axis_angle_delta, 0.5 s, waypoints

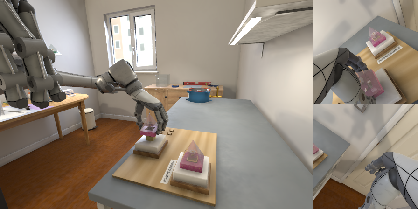R 645 -6 303, 0 0 -100, 100 0 0, 104, tips 9 -10 133, 25 112 135, 7 113 135, -11 113 131. L 632 353 93, 0 1 -100, -100 -6 0, 53, tips 13 -14 134, 25 -84 135, 6 -84 135, -12 -84 131. Camera 878 -102 328, -41 87 -27, 91 42 -3

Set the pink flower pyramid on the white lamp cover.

right position: 0.0 0.0 0.0
left position: 0.1 0.1 -0.6; rotation: -0.14 0.23 -0.96 1.0; gripper: 3.9; thumb: 0.1 -1.5 -0.2; index: -0.1 0.8 -0.1; middle: 0.0 0.5 -0.1; ring: 0.0 0.2 -0.1
